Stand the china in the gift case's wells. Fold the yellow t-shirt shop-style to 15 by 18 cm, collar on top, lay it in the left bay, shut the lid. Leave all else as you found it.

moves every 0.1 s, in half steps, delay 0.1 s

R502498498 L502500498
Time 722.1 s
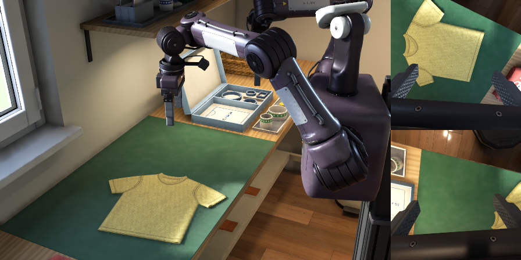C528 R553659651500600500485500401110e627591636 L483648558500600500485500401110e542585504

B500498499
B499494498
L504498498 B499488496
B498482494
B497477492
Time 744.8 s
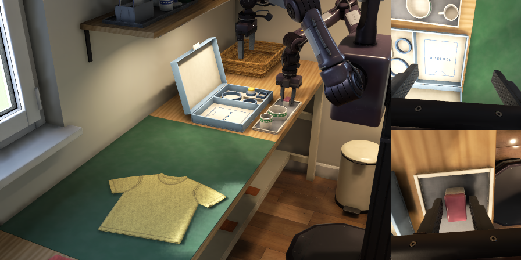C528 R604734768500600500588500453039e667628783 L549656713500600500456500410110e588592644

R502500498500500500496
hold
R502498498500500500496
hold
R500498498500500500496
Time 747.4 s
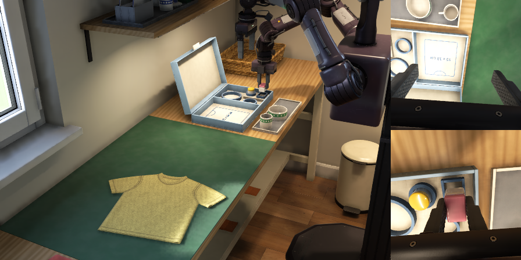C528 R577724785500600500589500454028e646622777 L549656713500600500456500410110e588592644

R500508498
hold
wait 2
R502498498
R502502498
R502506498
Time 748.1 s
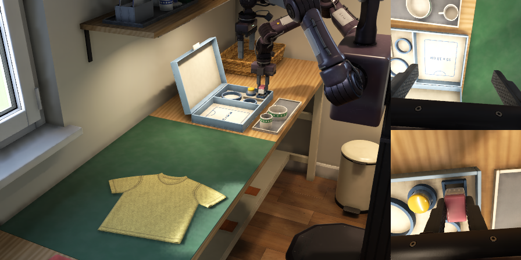C528 R576725785500600500589500455028e644623777 L549656713500600500456500410110e588592644

R502508498
R500508498
R500510498
R502510498
R502510498
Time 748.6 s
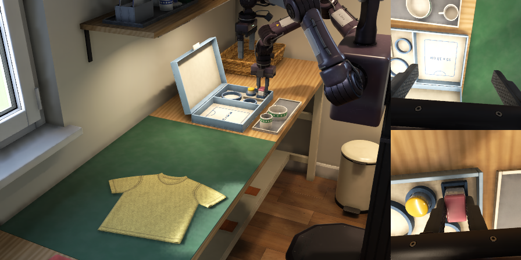C528 R576728785500600500589500455028e643624777 L549656713500600500456500410110e588592644

R502506498
R502502498
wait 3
R502498498500500500510
hold
hold
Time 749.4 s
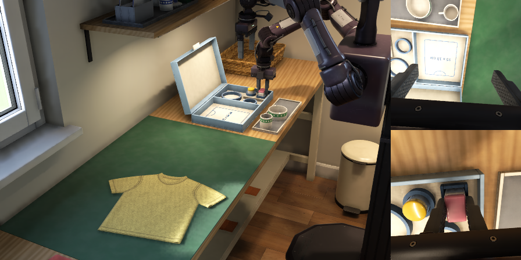C528 R577730786500600500589500455028e643625777 L549656713500600500456500410110e588592644

hold
hold
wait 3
R500492498
R500486498
R502476498
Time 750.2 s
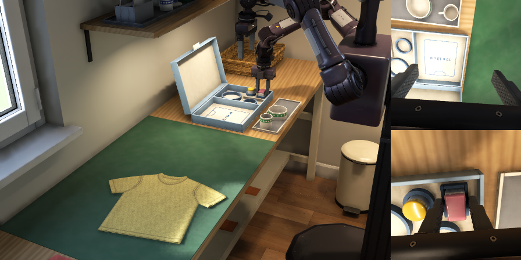C528 R576730786500600500589500455038e643625777 L549656713500600500456500410110e588592644

R504466496500500500505
R506454495500502500500
R509446495500504500522
R515440492500506500500
R525438491502510500540
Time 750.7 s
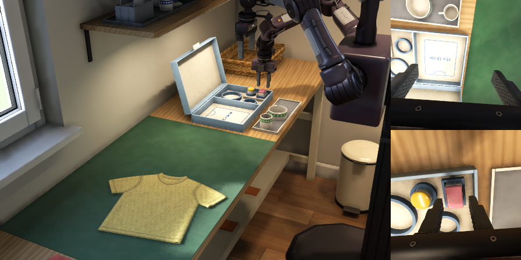C528 R577720785500600500589500454043e647620776 L549656713500600500456500410110e588592644

R533438488500512500529
R537440488500514500532
R535446488500512500500
R529456489500510500510
R519468492500508498500
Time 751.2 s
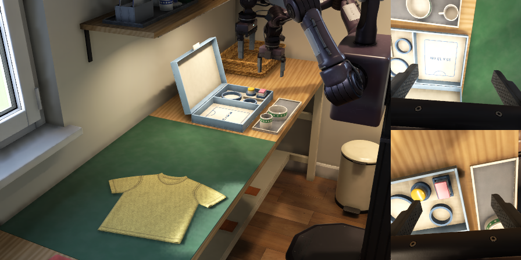C528 R585704783499600500583501444104e658614776 L549656713500600500456500410110e588592644

R511480495500506498500
R506490495
hold
hold
R502498498
R502498500
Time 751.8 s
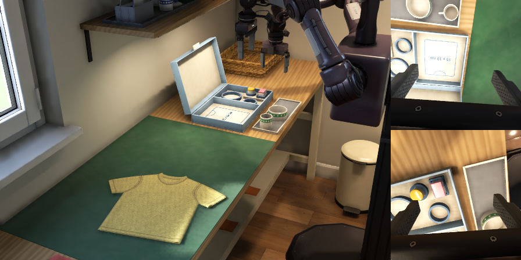C528 R588699782500600500580500441110e661613776 L549656713500600500456500410110e588592644

R504496502500502502500
R509494505502504502500
R513492511502508502500e508496497
R518492514502510502500e512494497
R520490518502512502500e516496498
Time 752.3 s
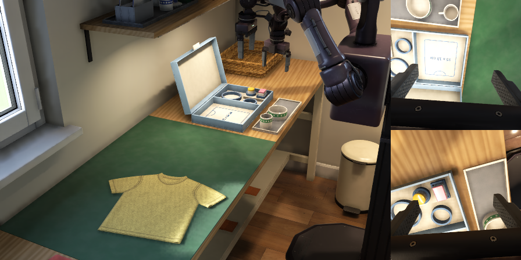C528 R590698784499600501578501437110e664613776 L549656713500600500456500410110e588592644

R522488520502516504500e520498500
R527488523502518504500e526498499
R531488525500520504500e528500499
R533490524500522504500e532502498
R537492522501522506500e536504498
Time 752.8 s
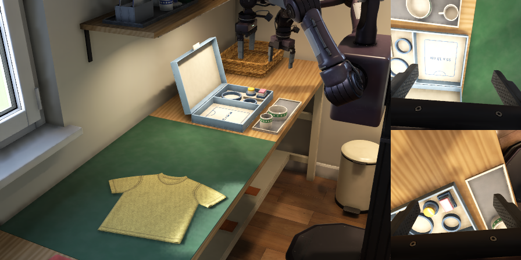C528 R597696791496600502566505425110e672612775 L549656713500600500456500410110e588592644

R539492522501524506500e540506500
R540494520499526506500e540508500
R540500516497526506500e540512500
R538504512495528507500e542518499
R535506508493528509500e542522499
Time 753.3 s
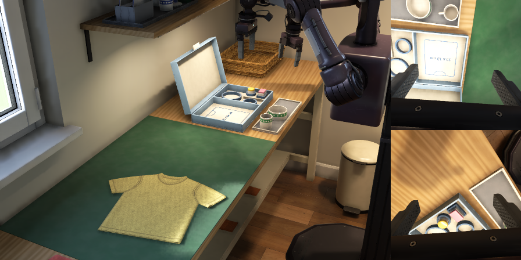C528 R608695797490599502546507411110e685615775 L549656713500600500456500410110e588592644

R532512502491526509500e542526499
R530516495491526509500e538532502
R523520487489526507500e535538504
R516522480487524510500e530538503
R507524475485522510500e528540503
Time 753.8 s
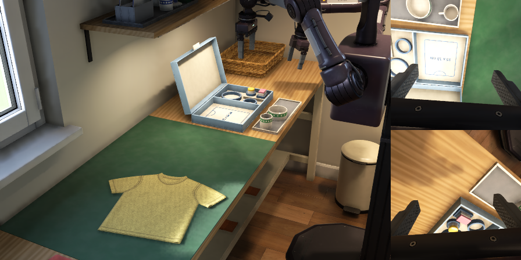C528 R615700797481598496521500402110e697624775 L549656713500600500456500410110e588592644

R500526468483520508500e521548508
R491526459483518508500e513554511
R483526452483516508500e509556511
R476524446483512508500e501556512
R469520441483508508500e493554513
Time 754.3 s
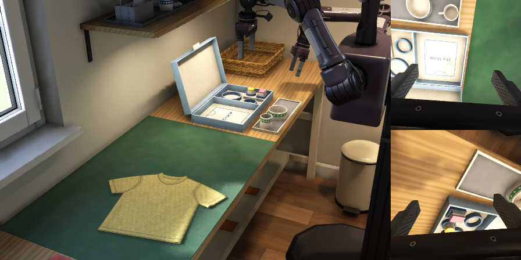C528 R612707787472595484505485401110e703637777 L549656713500600500456500410110e588592644

R463514436483506506500e486554518
R460512432484504504500e474552519
R458508428486502504500e470544517
R458502426488500503500e468542516
R457496424490498503500e462538518
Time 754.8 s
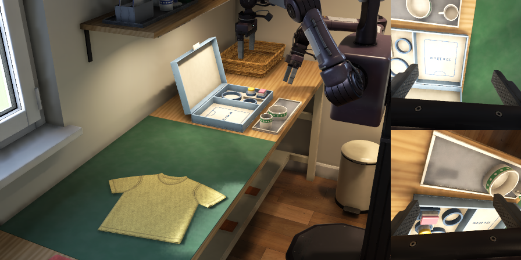C528 R601711769467590472501470405110e699650781 L549656713500600500456500410110e588593644

R461494424492496501500e456524517 Le496502504
R463494426494494501500e454514517
R465490425496494498500e447510516
R472488431500492498500e447502514
R479488438502492498500e449492514
